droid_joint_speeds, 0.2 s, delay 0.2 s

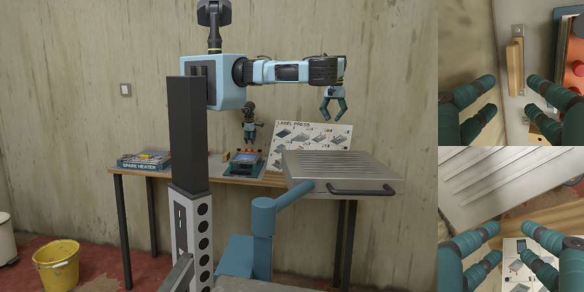R joints 88 88 -83 118 -88 94 99, 388 -386 1215, 0 0 -100, -35 94 0, 21, tips 19 -18 131, 19 18 131, -19 18 131, -19 -18 131. L joints 81 43 -118 90 -117 57 -85, 517 257 982, 23 16 -96, -81 -51 -28, 32, tips 19 24 131, 19 -24 131, -19 -24 131, -19 24 131. Torso joints 921. Base. Camera -789 -1119 1426, 59 77 -25, 79 -61 -2

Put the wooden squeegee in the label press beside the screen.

[0.00, -0.01, 0.00, -0.02, 0.00, 0.00, -0.01, 0.82, 0.000, 0.000, 0.000, 0.000, 0.000, 0.000, 0.000, 0.000, 0.000, 0.000, 0.000, 0.000, 0.00, -0.02, 0.00, -0.02, 0.01, 0.00, -0.01, 0.72, 0.000, 0.000, 0.000, 0.000, 0.000, 0.000, 0.000, 0.000, 0.000, 0.000, 0.000, 0.000, 0.000, 0.000, 0.000, 0.00]
